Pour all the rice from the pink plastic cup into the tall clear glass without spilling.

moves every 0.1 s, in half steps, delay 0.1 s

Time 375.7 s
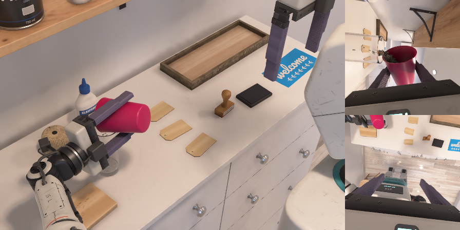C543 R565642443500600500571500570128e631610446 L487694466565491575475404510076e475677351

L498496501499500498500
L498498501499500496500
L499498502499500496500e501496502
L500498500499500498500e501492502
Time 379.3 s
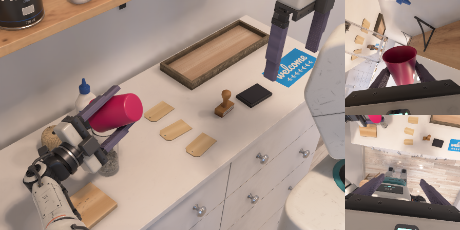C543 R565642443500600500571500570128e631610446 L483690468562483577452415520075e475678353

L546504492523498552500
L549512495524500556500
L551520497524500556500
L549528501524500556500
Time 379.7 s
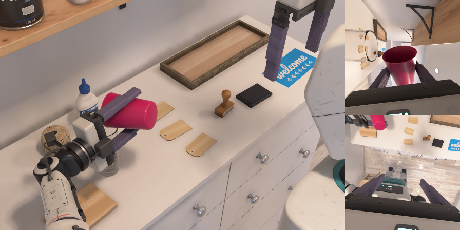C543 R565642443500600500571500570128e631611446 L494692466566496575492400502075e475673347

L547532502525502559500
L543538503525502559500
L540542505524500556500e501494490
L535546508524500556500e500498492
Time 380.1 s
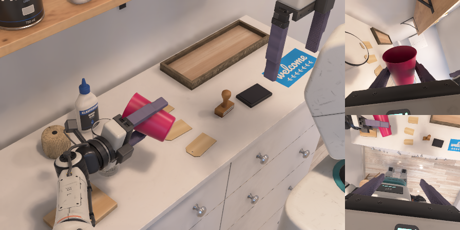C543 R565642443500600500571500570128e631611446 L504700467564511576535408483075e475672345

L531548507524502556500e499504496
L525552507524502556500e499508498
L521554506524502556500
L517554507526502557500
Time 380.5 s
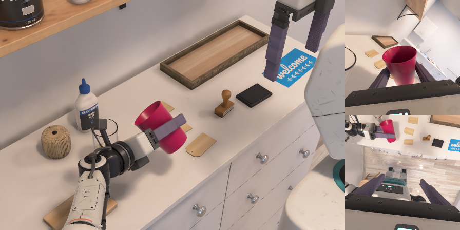C543 R565642443500600500571500570128e631611446 L510711469558523578570436468075e475674343

L511554505526502557500
L507556504524500556500
L505554504522500556500
L503550503517502544500
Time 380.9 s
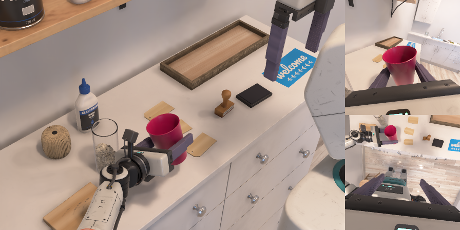C543 R565642443500600500571500570128e631611446 L512722470548530583587473459075e475679342

L499548502512502530500
L500544500506500514500
L500536500501500504500
L500522500
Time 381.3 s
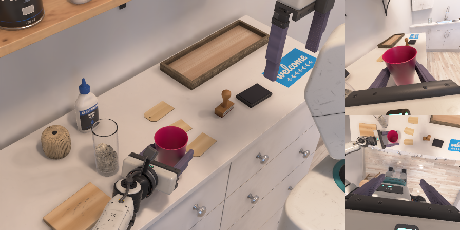C543 R565642443500600500571500570128e631611446 L513733470541532585590500457075e474687342

L500512500
L500506500
hold
hold
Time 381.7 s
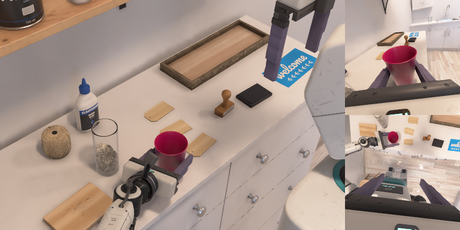C543 R565642443500600500571500570128e631611446 L513736470541533585590500457075e474689342

L500500500500500500540
hold
hold
L500500500
hold
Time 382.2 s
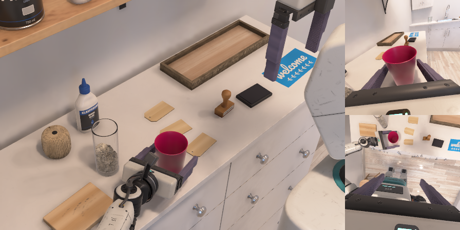C543 R565642443500600500571500570128e631611446 L513736470541533585590500457115e474689342

hold
L494498486
L483494464
L473486441
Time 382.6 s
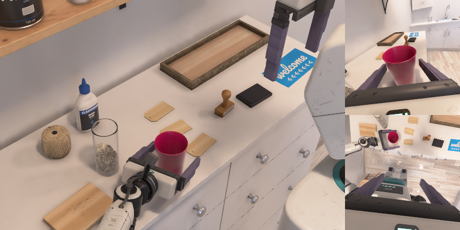C543 R565642443500600500571500570128e631611446 L512735468541533585590500457115e474688338

Re501500498 L465476424e510476420
L461466417e517470414
L461456417e524472413
L466454426
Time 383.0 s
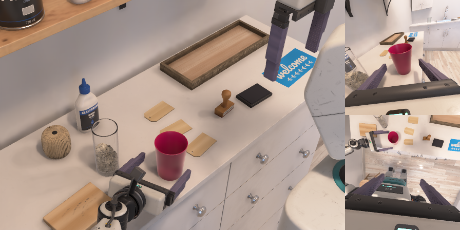C543 R565642443500600500571500570128e631611446 L504729451540533586590500457115e478683320

L475460446
L486474467
L494488486
hold
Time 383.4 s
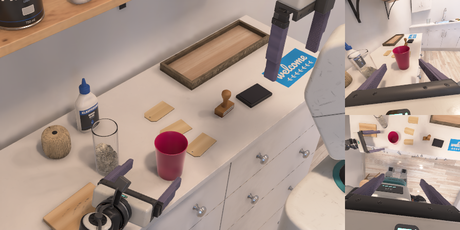C543 R565642443500600500571500570128e631611446 L499722441540533585590500457115e482681311

hold
hold
hold
hold
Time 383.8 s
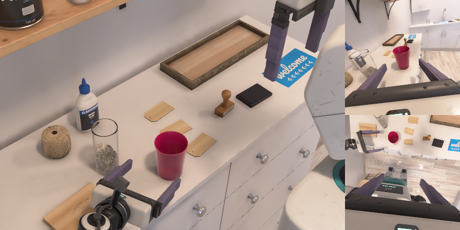C543 R565642443500600500571500570128e631611446 L499722441541533585590500457115e482681311

hold
hold
hold
hold
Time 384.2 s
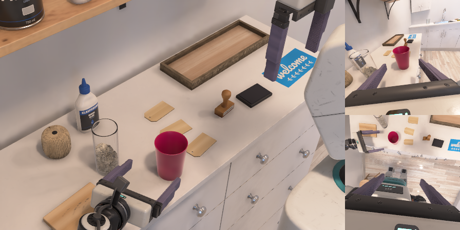C543 R565642443500600500571500570128e631611446 L499722441541533585590500457115e482681311

done
